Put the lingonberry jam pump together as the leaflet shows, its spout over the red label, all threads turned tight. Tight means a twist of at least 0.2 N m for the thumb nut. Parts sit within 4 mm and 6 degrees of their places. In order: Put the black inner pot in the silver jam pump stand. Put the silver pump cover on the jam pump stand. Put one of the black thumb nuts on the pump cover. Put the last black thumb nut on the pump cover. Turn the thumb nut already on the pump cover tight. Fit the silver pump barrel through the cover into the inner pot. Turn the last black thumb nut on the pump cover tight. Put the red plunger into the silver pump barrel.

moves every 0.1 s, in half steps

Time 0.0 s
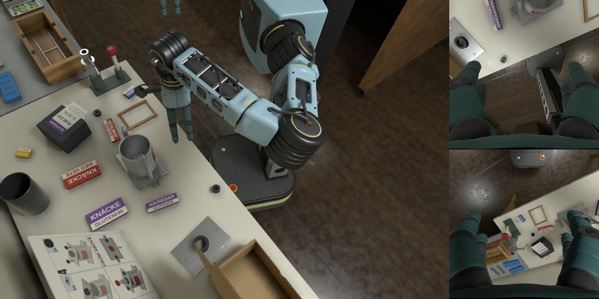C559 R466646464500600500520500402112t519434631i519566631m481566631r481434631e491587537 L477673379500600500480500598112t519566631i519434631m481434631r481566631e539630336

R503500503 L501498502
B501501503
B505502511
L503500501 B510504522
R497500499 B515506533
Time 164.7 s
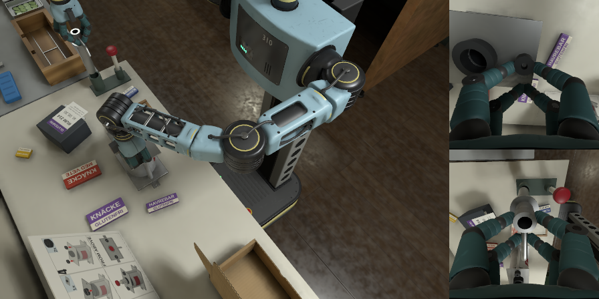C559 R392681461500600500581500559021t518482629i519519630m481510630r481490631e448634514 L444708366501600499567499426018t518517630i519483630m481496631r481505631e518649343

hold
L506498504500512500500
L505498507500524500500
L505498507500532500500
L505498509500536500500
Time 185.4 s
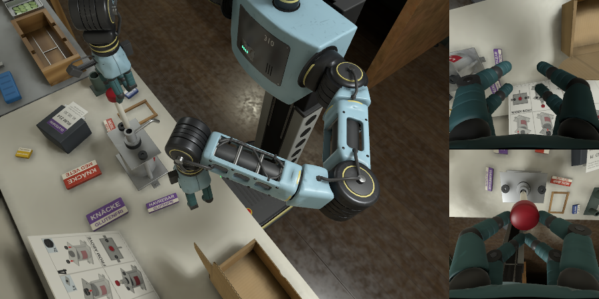C559 R443656385500600501438500578029t519478630i519524631m481505630r481496631e444616460 L488680330500600500542500409033t518524631i519475631m481475631r481525631e562639314

hold
hold
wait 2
Rt500530486i500454470
hold
R500500506
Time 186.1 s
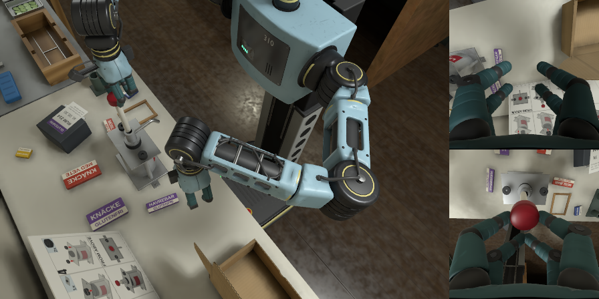C559 R443658385500600500438500578029t519478630i519524631m481505630r481496631e444617460 L488680330500600500542500409033t518524631i519475631m481475631r481525631e562639314

hold
hold
hold
hold
R501506504
R504512505
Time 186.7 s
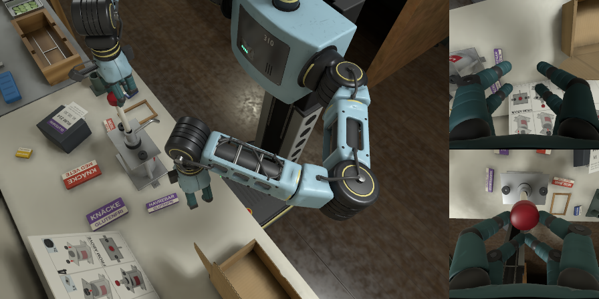C559 R443658385500600500438500578029t519478630i519524631m481505630r481496631e444617461 L488680330500600500542500409033t518524631i519475631m481475631r481525631e562639314

R505518507
R504520505501500502500
R501524504503500501500
R501528504
R501544502
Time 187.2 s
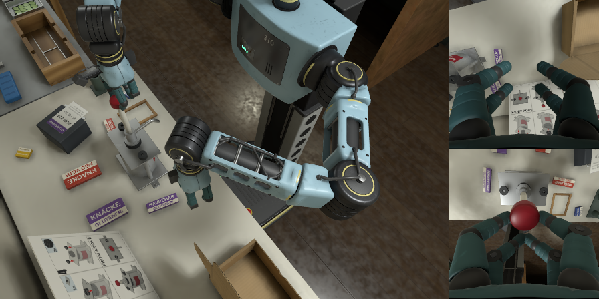C559 R444662385499600501438499578029t519478630i519524631m481505630r481496631e443618461 L489679330500600500542500409033t518524631i519475631m481475631r481525631e562639314

R501566502
R499588503
R499598503
R499594503
R501580502
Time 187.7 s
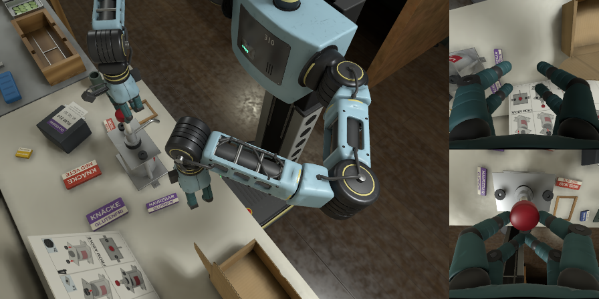C559 R444677385499600500438499578029t519478630i519523630m481505630r481496631e441624462 L488680330500600500542500409033t518524631i519475631m481475631r481525631e562639314

R501564504
R501550504
R499536504
hold
hold
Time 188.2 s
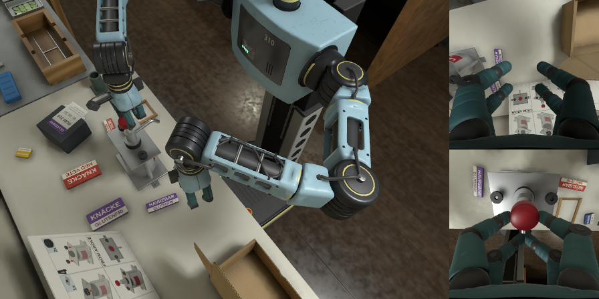C559 R444684385499600500438499578029t519478630i519523630m481505630r481496631e440628462 L489680330500600500542500409033t518524631i519475631m481475631r481525631e562639314

hold
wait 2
R501514504
R501518504
R501524502e501504496
R499526503
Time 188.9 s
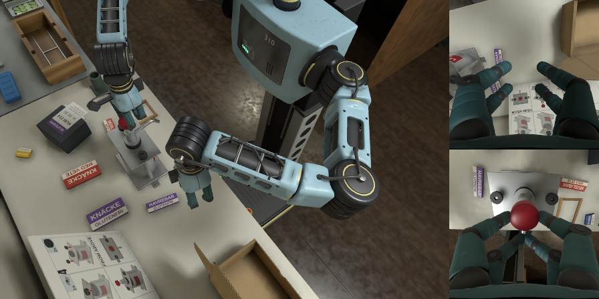C559 R444685385498600500438499578029t519478630i519524630m481505630r481496631e440628462 L489679330500600500542500409033t518524631i519475631m481475631r481525631e562639314

R499500503500500500500
hold
R499500503501500497500
hold
hold
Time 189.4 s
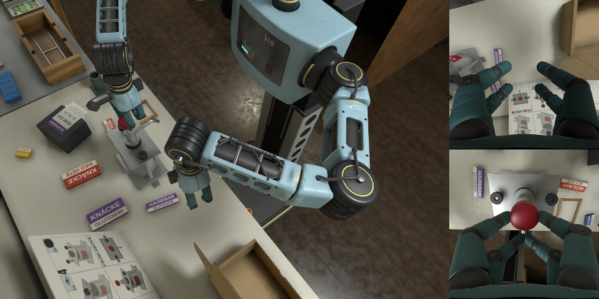C559 R443684385499600500437499578029t519478630i519523630m481505630r481496631e440627462 L488680330500600500542500409033t518524631i519475631m481475631r481525631e562639314

hold
Rt500528487i500458475m500463469r500538467
R501502504502500499500t500513495i500479492m500481489r500520488
Rt500499500i500501500m500501500r500499500
Rt500497500i500503500m500503500r500497500
Rt500496500i500504500m500504500r500496500
Rt500487501i500513500m500520500r500480500
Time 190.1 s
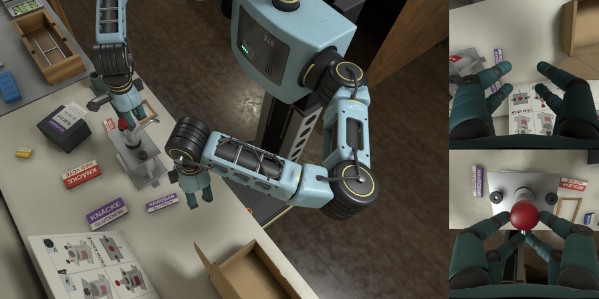C559 R444685385499600501437499578036t519475630i519527630m481509631r481493631e440627462 L488680330500600500542500409033t518524631i519475631m481475631r481525631e562639314

Rt500484501i500514500m500523500r500475500
Rt500491501i500507500
Rt500501500i500499500
Rt500506500i500495500m500505500
hold
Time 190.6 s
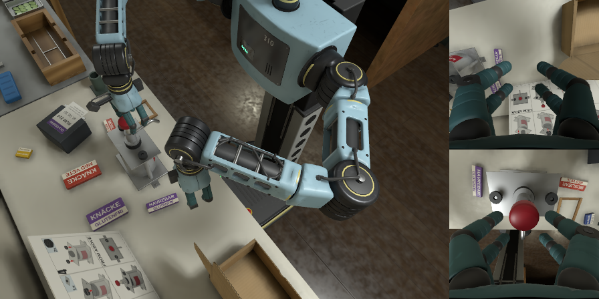C559 R444685386499600501437499578053t519466631i519535631m481531631r481469631e440627462 L488679330500600500542500409033t518524631i519475631m481475631r481525631e562639314

hold
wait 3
R501492502
R501484502
R503472501
R501464504
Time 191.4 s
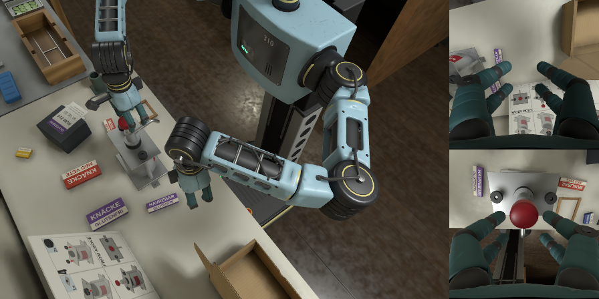C559 R443683385499600501438499578049t519468631i519533631m481532631r481468631e440626462 L488680330500600500542500409033t518524631i519475631m481475631r481525631e562639314

R499452520
R494442543
R490444572499500498500
R486458595
R483474611499500498500
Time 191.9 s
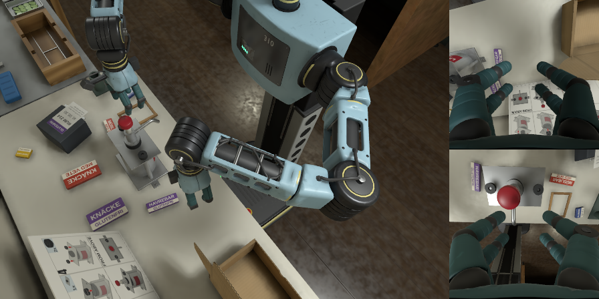C559 R442673394499600500437499578049t519468631i519533631m481532631r481468631e440623471 L488680330500600500542500409033t518524631i519475631m481475631r481525631e562639314

R481486618
R482494613
R486498601
R489500581
R492500560
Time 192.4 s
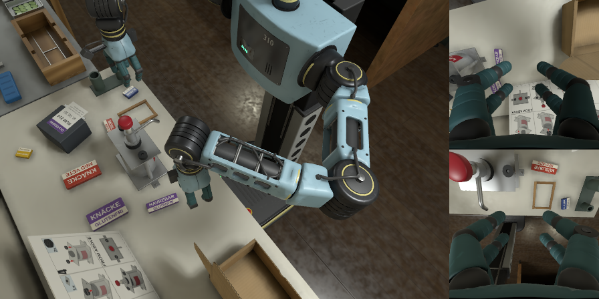C559 R438671416499600499438500578049t519468631i519533631m481532631r481468631e440626492 L488679331500600500542500409033t518524631i519475631m481475631r481525631e562639314

R497500537
R499500520
R501500508500500500500
hold
hold
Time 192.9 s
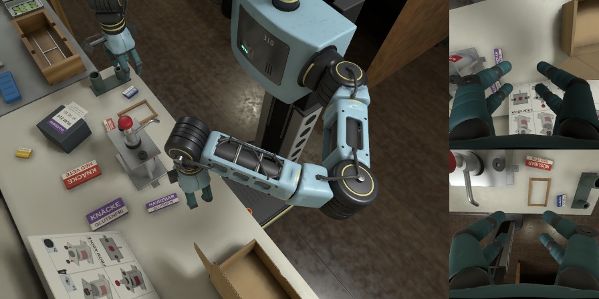C559 R437671420500600500437500578049t519468631i519533631m481532631r481468631e441627496 L488680330500600500542500409033t518524631i519475631m481475631r481525631e562639314

hold
hold
hold
hold
hold
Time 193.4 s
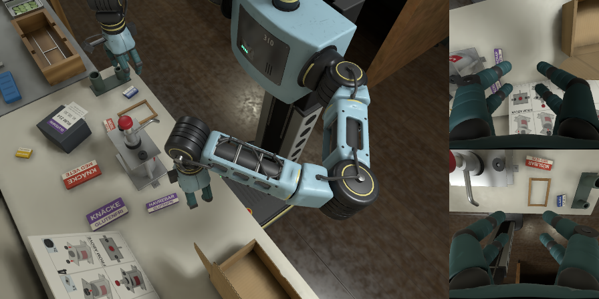C559 R438671420500600500437500578049t519468631i519533631m481532631r481468631e441627496 L488680330500600500542500409033t518524631i519475631m481475631r481525631e562639314

hold
hold
hold
hold
hold
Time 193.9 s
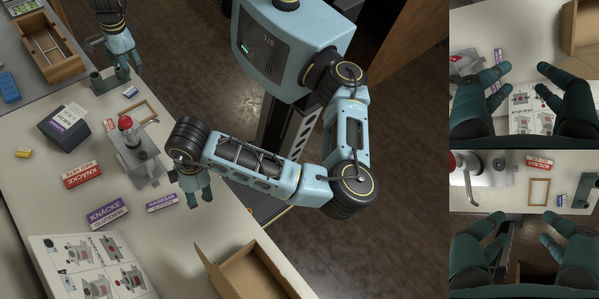C559 R438671420500600500437500578049t519468631i519533631m481532631r481468631e441627496 L488680330500600500542500409033t518524631i519475631m481475631r481525631e562639314

done
